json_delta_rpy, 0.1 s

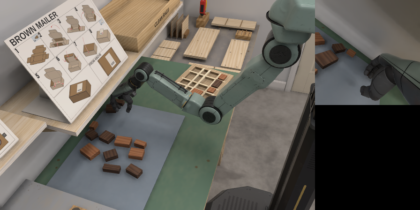R 735 -19 70, -1 0 -100, 100 -1 -1, 36, tips 20 29 148, 31 83 150, 8 84 150, -14 49 80. Base. Camera 122 996 1050, 30 -71 -64, -93 -36 -3

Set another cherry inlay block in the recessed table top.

{"arm": {"position": {"x": 16.2, "y": 17.4, "z": -0.7}, "rotation": {"roll": 0.0, "pitch": 0.1, "yaw": 0.2}}}
